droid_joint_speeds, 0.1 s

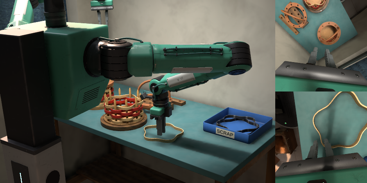R joints 88 51 -122 130 -115 66 -10, 385 -217 51, 0 0 -100, 99 10 0, 20. L joints 122 40 -109 80 113 -96 70, 653 287 442, 0 -1 -100, -55 83 -1, 24. Torso joints 680. Base. Camera -890 -1016 746, 77 55 -32, 57 -82 -4

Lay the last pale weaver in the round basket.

[-0.02, 0.02, -0.02, -0.02, -0.03, -0.02, -0.02, 0.82, 0.00, 0.00, 0.00, 0.00, 0.00, 0.00, 0.00, 0.78, 0.000, 0.000, 0.000, 0.00]
